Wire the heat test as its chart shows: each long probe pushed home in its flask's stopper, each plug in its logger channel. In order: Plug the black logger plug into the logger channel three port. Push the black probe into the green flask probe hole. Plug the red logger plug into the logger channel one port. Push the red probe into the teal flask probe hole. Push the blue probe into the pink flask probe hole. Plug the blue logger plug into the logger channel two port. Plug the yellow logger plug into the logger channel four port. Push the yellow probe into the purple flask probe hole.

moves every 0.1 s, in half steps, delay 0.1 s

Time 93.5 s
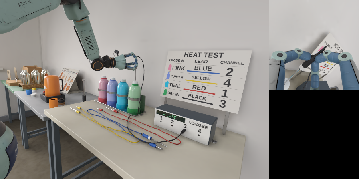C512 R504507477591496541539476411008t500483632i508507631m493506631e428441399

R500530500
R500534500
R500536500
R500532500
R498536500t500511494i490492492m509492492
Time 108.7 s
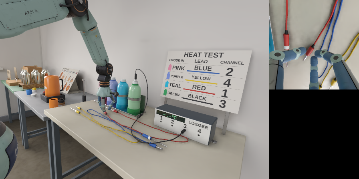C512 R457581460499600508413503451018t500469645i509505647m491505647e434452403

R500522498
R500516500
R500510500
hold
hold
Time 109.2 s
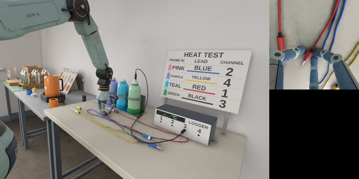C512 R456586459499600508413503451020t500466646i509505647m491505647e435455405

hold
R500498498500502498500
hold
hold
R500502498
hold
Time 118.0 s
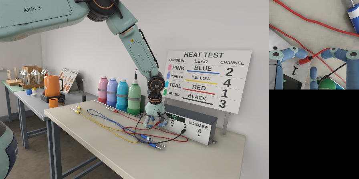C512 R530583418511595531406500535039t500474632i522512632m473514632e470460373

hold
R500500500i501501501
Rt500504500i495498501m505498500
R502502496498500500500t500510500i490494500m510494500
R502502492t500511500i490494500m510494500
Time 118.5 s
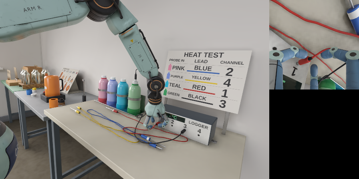C512 R529583417511594531406500535032t500476632i520512633m479512632e470460372

R502502494t500510500i495497499m509495500
R502500498t500502500i495497500m505498500
Rt500502500m503498500
R502500502t500502498i493495496m506497496
R504500504t500510493i485491488m514492489
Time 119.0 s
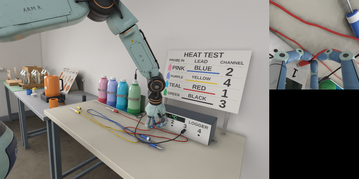C512 R530584416511595530406500535011t500486633i512508634m489506633e470460372

R506500506t500511492i484490486m515491487
R508500508t500508495i490493492m509494493
R510498510t500506497i492495495m507494495
R511498515i493496496m506495496
R513498517t500505498i494496496m505495497
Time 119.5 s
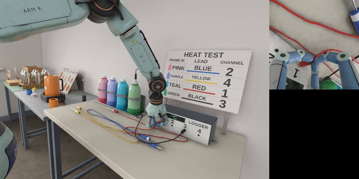C512 R531584417511595530406500535001t500489630i506504629m495506629e470461372

R515498519t500504498i495496496m504495497
R513500517t500503499i496497498m503495498
R513500515i497497499m502496499
R513498515t500502500i498498499m501497500
R513498517t500501500i498498499m500497500
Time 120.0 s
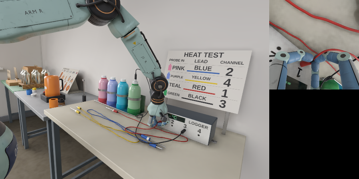C512 R533584420511595530406500535003t500489631i507505631m495506630e471463373

R515498519i498498499m499497500
Rt500500501i499498500m499497501
Rt500499501m498497501
Rm499497500
hold
R511498517m499497500
R506498506t500496502i502500500m496499501
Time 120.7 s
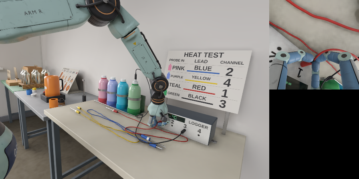C512 R533584420511595531406499535004t500490630i508506632m494507631e471464373

R498500498500500500500t500490503i508503501m490503502
R494498494t500487503i512505501m486505502
R492494490t500488502i512505501m486505502
R489484487t500493500i511504501
R486472489500498500500t500498499i508503500m496502500
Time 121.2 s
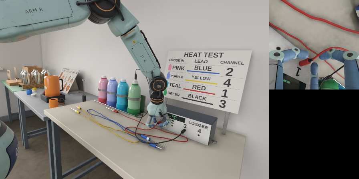C512 R532583418511595531407499536029t500476633i518511632m481511633e470461373

R478458499498492500500i506502500
R463448514494486502500i501500500
R438448537490474502500i498499500
R416454554486462499500i497499500
R407466564486454499500i497499500
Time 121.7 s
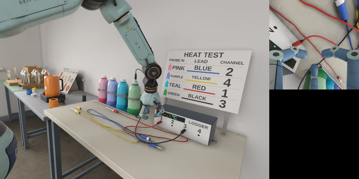C512 R520571422507596527402501521035t500475632i523513632m479513633e464451373

R405478570486452499500
R405488572486452497500
R407494574486452495500
R409500576486450493500
R411506576486450493500
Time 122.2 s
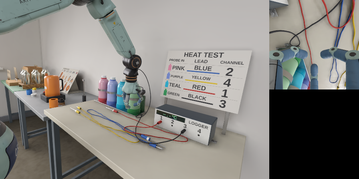C512 R494567441501599516403505476033t500475632i521512632m479513633e451445385

R412514580488450493500
R420522581490452494500
R435528575492458492500
R451532566492466492500
R472536551496478496500
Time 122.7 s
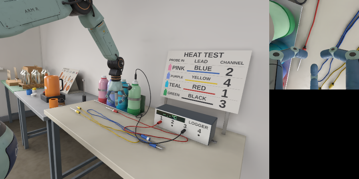C512 R473572461504600506423507437033t500475632i521512632m479513633e440451399

R488534538498488498500
R501526524500494498500
R503518512
R502510504
hold
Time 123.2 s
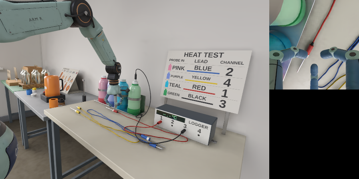C512 R471579469505600505429507430033t500475632i521512632m479513633e438460406

hold
R502498500500498500500
hold
R500500500500500500500
R500502500
R502506502500502502500
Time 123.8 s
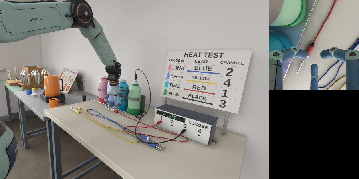C512 R471579469505600505429507430033t500475632i521512632m479513633e438461406

R504510504498506502500
R504516504496508504500
R502524504496508506500
R504530504496510506500
R504534504496510504500
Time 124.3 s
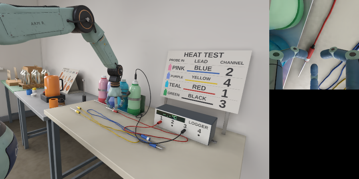C512 R472583470502600502425503434033t500475632i521512632m479513633e439466408

R504528502498508502500
R502522502500504502500
R500516500
R500510500
hold
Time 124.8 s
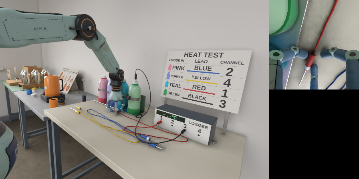C512 R473589470500600500422500438033t500476632i521512632m479513633e441473410

Rt500500501
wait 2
R500504500
hold
R500504500500500500500
hold
Rt500499501
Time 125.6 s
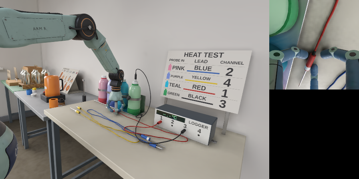C512 R473590471501600501422502438032t500476632i521512632m479513633e441473410

hold
Rt500504501i496498500m504497500
hold
Rt500505500i496498500m504497500
Rt500505499i496498500m505497500
Ri496498500
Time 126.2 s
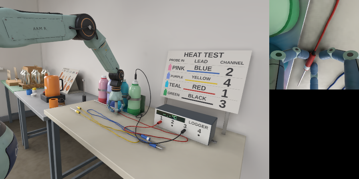C512 R473589471501600502422502438025t500479633i517510632m482510633e441473410

Rt500504500i496498500m505497500
Rt500498500i496497500m505497500
Ri496497500m500499499
Ri496497500
Rt500503499i497499498m504497497
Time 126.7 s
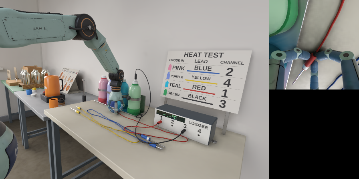C512 R473590470501600501422501438016t500481632i512507633m487508633e441473410

Rt500509496i491495493m512493493
Rt500514493i487492488m517490488
Rt500513492i487491487
Rt500514492i487490489m511490490
Rt500512493i490491491m507490492
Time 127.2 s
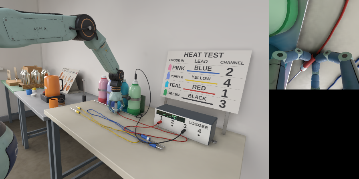C512 R473590470500600501422501438008t500484631i508507630m494508630e441473410

Rt500509496i493492494m503491495
Ri493491494m503490495
Rt500509495
Rm503489495
R500498500t500510494i493491493m504489494
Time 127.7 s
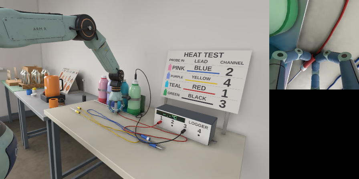C512 R473590470500600501422501438008t500484632i508506631m494507631e441473410

R498482500t500512493i491490491m506488492
R498462500t500513491i490489489m507487490
R496438500496496496500
R492418500494490492500t500513492
R486398499491484486500m507486490
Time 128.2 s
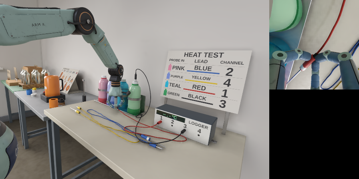C512 R472580470502600500423502436008t500484631i508506631m494507631e439467409

R480388499485478479500
R476388499481472471500
R474394499481468467500
R472400501480468463500
R472408501480468459500
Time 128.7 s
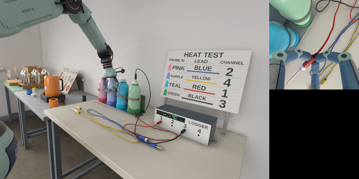C512 R467551470527596490442508419008t500484631i508506631m494507631e427448405

R474416503480466455500i491488489m506485490
R476420503482466455500
R476426505482466455500
R478432505484466453500
R480436507486466451500
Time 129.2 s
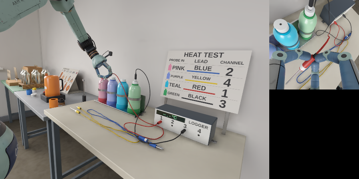C512 R461529470566575491475511404008t500483632i508506631m494506631e413438402

R484438507488466453500i492489490m505485490
R486442509488464453500
R489444512490462454500
R495450516492462454500
R501450520494460454500
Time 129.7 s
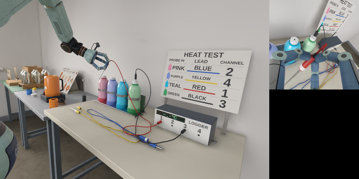C512 R459512473591540512512504401008t500483632i508506631m493506631e404432398

R511454526496458456500t500514491i493489491m504485491
R523460533498460460500
R540470548498462464500
R555482560499466470500
R563496561501476478500
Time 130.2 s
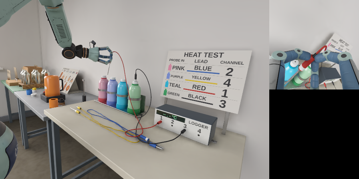C512 R465500484589507545545490411008t500483632i508505630m493506631e407431397

R564506555499484486500i494488492
R554510544
R543512534500496498500
R529510523
R519508515
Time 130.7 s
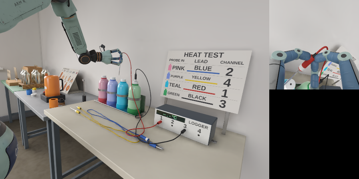C512 R479501496584499554553486416008t500483632i508505630m493506631e416439402

hold
hold
hold
R504500496498498496500
R508502492498498492500
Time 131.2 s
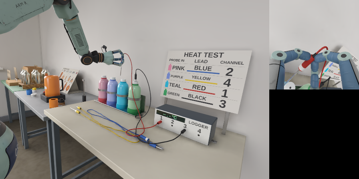C512 R480502498584499554553486417008t500483632i508505630m493506631e417441403

R513506487498498490500
R513510485496498490500
R511512488498500492500
R506512494500500494500
R502514498
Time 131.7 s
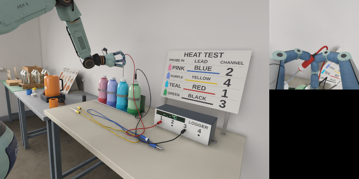C512 R483504495583493555553480418008t500483632i508505630m493506631e419442404

R500514498
R500516500
R500518500
R500522500
R500528500
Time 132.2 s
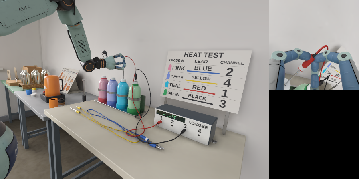C512 R483508494583493555553479418008t500483632i508505630m493506631e420445406

R500534500
R500534500
R500536500
R500538500
R498542500
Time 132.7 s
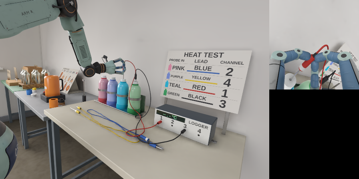C512 R484516494583492555553480417008t500483632i508505631m493506631e421451409

R498542500
R498548500t500514492i486492488m512491488
R496542500
R496534500
R498528500
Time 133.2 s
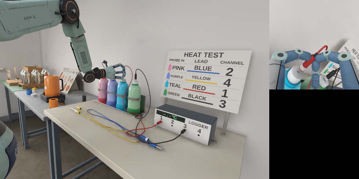C512 R484524494583492555553480417008t500484632i508507631m494508631e422457412

R498524500t500512492i487489487m511488487
R498518500
hold
R498510498
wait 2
R498504500t500506496i493494494m506494494
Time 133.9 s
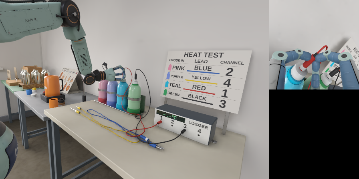C512 R484527494583492555553480417008t500484632i508507631m494508631e422459413

R500500500500498500500t500501500i499500500m501500500
R498498500t500498500i502501500m498501500
R496496498t500496500i504502500m496502500
R492494496t500490500i512505500m486506500
R488496493t500490500m485505500
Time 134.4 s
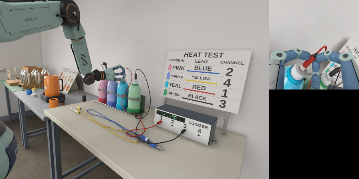C512 R483526494583492556553480418014t500481632i511508631m492509632e422458413

R481496487t500496500m489503501
R471494481i504501501
R459494474m499499501
R451498468500502502500
R456500456506508508500
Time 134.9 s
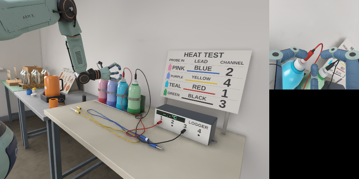C512 R475525489583492556554480418033t500475632i521512633m479513633e419455412

R466504447511516517500
R483512433521526529500
R499518426530538539500
R513522424534544544500
R521524429538546542500
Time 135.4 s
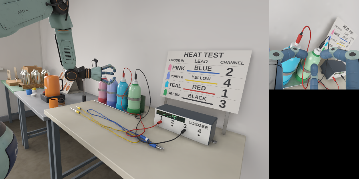C512 R470528472593505536536506407032t500475632i521512633m479512633e412448410

R525526435540548540500
R527524439542550536500
R526524443543552532500
R528524445545552530500
R528522447545552528500
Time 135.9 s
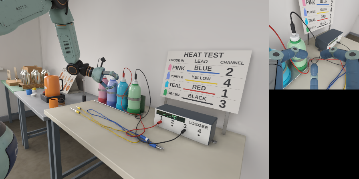C512 R477535454595530501486547413032t500475632i521512633m479512633e413444406

R530522447545554526500
R530522449543554522500
R530522451543554520500
R530520451543556518500
R530520451541556516500
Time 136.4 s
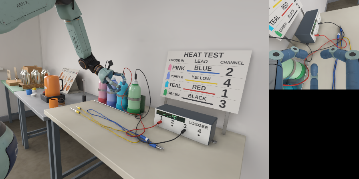C512 R484542439580555474440567457032t500475632i521512633m479512633e420441402

R530522453541558516500
R530522453539558514500
R532524453540560512500
R532524453538562510500
R530524453538562508500
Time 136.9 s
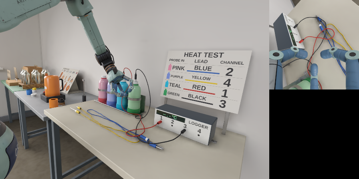C512 R492549427553576462426563522032t500475632i521512633m479512633e431439396

R530524453536562506500
R530524453534562505500
R530524455534564505500
R530526455532564505500
R530528453530564503500
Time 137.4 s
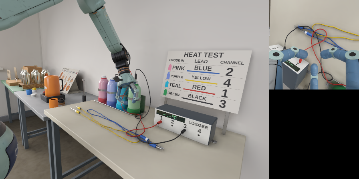C512 R499556415526590466454543578032t500475632i521512633m479512633e442439388

R530530453530566503500
R530528453528566503500
R530530453526568501500
R530532455526568501500
R530534455524568501500
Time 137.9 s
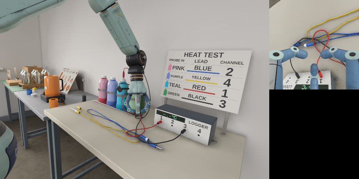C512 R507564403507598480511519598032t500475632i521512633m479512633e452441379

R530538455522566501500
R526538461518558501500
R521536467516550499500
R515534475512540499500
R511530482508528500500
